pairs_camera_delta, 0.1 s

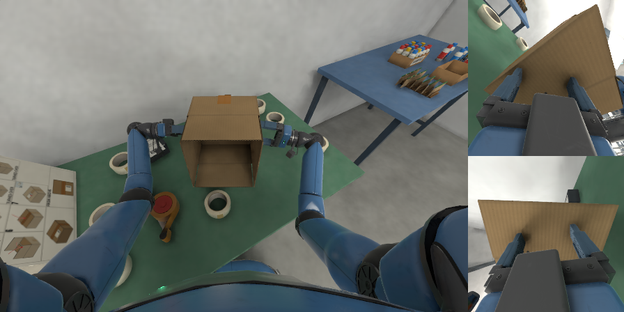R 98 -96 709, -98 -18 8, -2 48 88, 94. L -170 -106 711, 100 -2 1, 1 7 -100, 94. Base. Camera 719, 0 -61 -79

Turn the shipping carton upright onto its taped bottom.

R: position x=-8 y=+18 z=+10 rotation rx=-18.0 ry=+0.8 rz=+4.4 | L: position x=+17 y=+8 z=+16 rotation rx=-18.0 ry=+0.3 rz=-2.1 | base forward=+0 left=+0 turn_left=+0.0
